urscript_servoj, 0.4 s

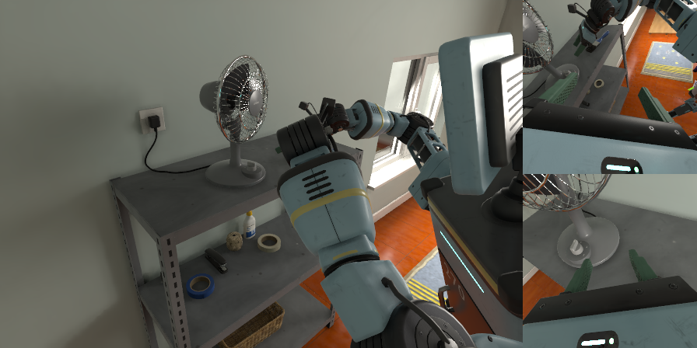R joints 46 103 -8 115 -108 52 37, 516 -517 598, 83 -15 -53, -12 -99 8, 66. L joints 130 10 -70 77 -48 62 -59, 438 -147 718, -19 -85 -49, -80 42 -42, 110. Torso joints 438. Camera 512 494 995, 6 -89 -45, -100 -8 1
servoj([0.8094, 1.7902, -0.1342, 2.0069, -1.8897, 0.9128, 0.6502]) # right
rq_move(101) # right
servoj([2.2638, 0.1800, -1.2177, 1.3524, -0.8403, 1.0774, -1.0333]) # left
rq_move(0) # left
set_torso([0.438])

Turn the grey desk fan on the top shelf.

servoj([0.4640, 1.6999, 0.1249, 2.0737, -2.3714, 0.7290, 1.0317]) # right
rq_move(117) # right
servoj([2.2003, 0.1815, -1.2384, 1.3941, -0.8901, 0.7844, -0.8841]) # left
set_torso([0.440])
